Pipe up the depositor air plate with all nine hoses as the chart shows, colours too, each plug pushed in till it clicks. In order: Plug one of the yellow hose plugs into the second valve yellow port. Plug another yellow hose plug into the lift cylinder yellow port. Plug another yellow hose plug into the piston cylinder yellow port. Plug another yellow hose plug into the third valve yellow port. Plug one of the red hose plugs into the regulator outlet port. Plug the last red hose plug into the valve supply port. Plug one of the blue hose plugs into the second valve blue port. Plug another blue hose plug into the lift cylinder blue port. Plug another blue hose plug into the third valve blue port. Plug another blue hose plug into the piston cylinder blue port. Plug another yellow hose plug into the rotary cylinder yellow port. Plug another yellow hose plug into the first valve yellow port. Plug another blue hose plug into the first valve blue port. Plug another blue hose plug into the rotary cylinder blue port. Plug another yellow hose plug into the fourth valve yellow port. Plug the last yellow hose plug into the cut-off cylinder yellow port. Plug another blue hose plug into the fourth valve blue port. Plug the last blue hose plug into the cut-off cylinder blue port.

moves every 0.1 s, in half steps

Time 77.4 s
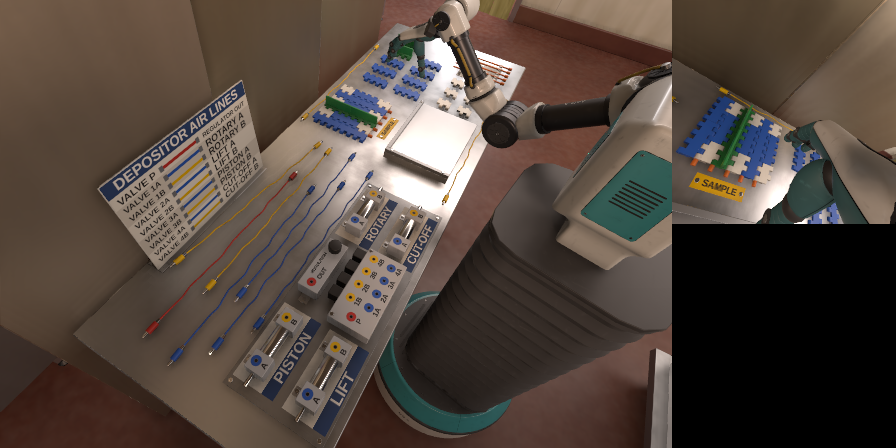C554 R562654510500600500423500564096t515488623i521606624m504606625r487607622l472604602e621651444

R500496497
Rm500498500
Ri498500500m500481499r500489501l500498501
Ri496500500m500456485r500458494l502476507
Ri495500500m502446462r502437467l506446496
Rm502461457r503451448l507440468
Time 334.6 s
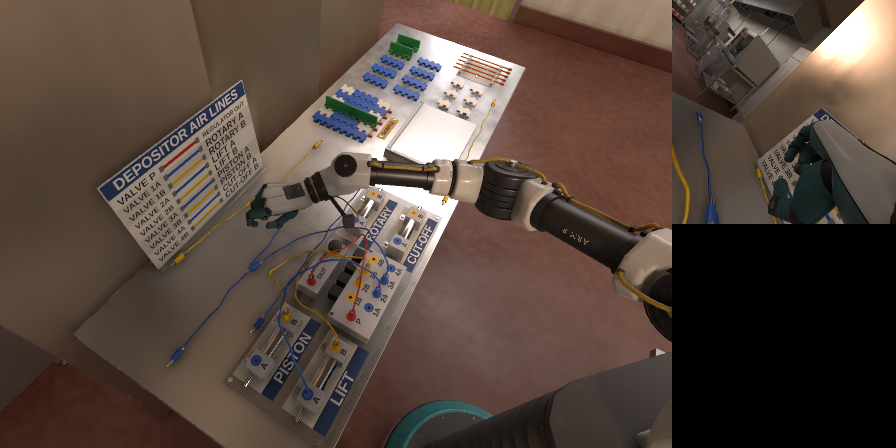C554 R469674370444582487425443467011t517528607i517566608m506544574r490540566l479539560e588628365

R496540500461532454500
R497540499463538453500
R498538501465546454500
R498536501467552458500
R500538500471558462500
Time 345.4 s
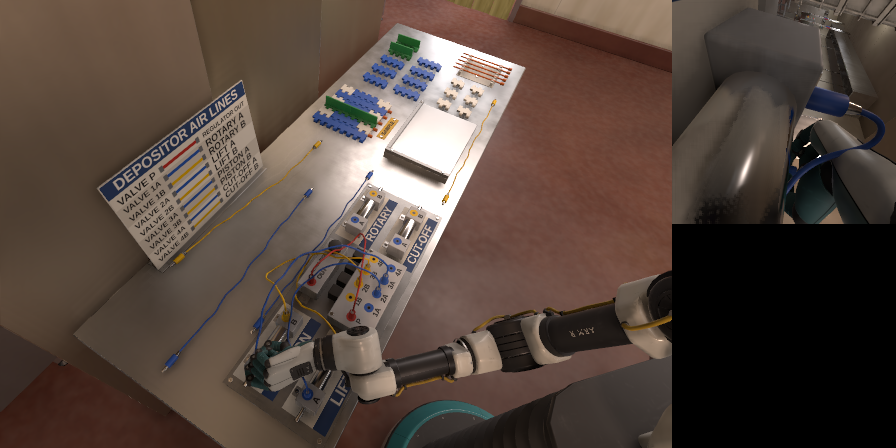C554 R471694307420538547444483419000t512537605i518559608m507545563r490543556l478542551e601675309

R502520506
R500524504
R503526501
hold
R503506501504502494500
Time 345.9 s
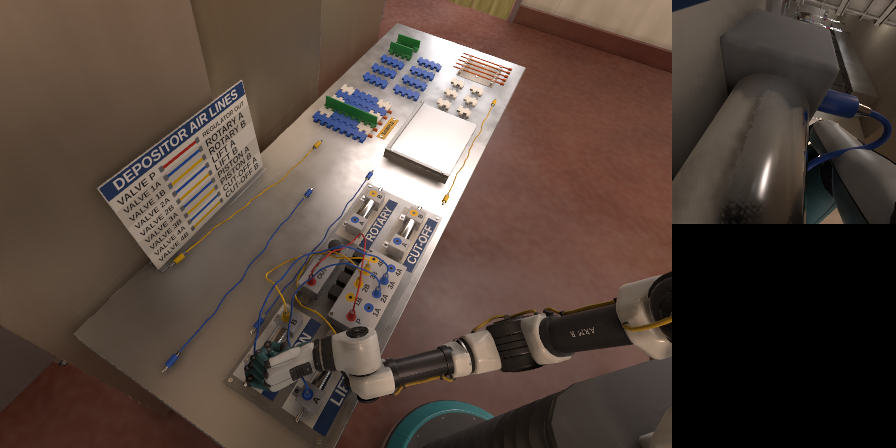C554 R471695307420538547444483419000t512538605i518559608m507545563r490543556l478542551e600675309

R499494498507502491500
R498492496508500492500
hold
hold
Rt506520486i504478485
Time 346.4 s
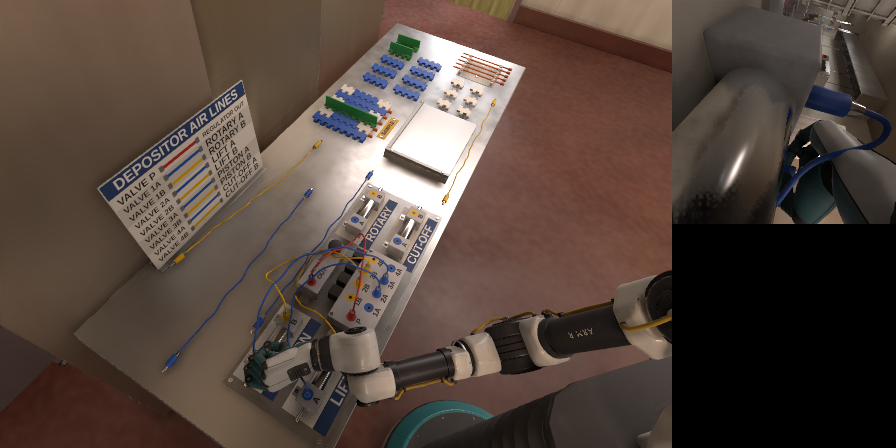C554 R471695307422540549443488419000t514537606i519558608m507545563r490543556l478542551e600675308

Rt506516489i504482488m500501499r500501499l500501499
Rt505512493i503486492m500501498r500501498
R502492499t504510495i502489494
Rt504511494
Rm500500501r500500501l500499501
Rt504513492i503487492
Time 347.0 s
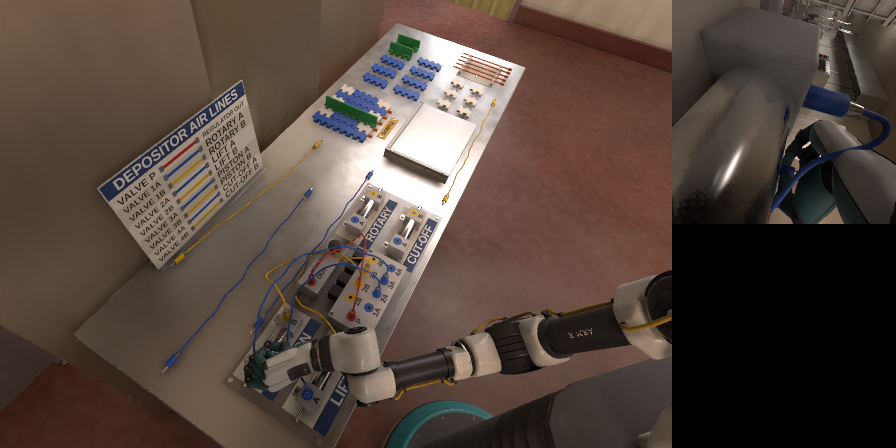C554 R471695307422540549443488419001t515536606i519558608m507546561r490544555l478542550e600675308

Rt503511494i502489494
Rt504513492i503487492
R501494497t503511494i502489494
R501496497t501504498i500496498
R501498497t500499500i500501500
